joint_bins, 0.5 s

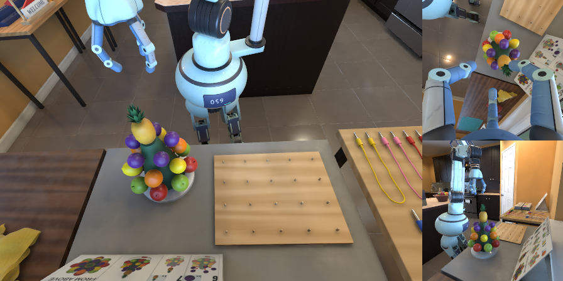R joints 43 -5 105 6 74 -21, 280 -240 1188, 0 0 -100, 92 -39 0, 67, tips 0 -41 146, 36 20 146, -36 21 146. Torso joints 278. Base. Camera 721 -166 1426, -60 10 -80, 25 97 -7

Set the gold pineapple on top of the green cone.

done
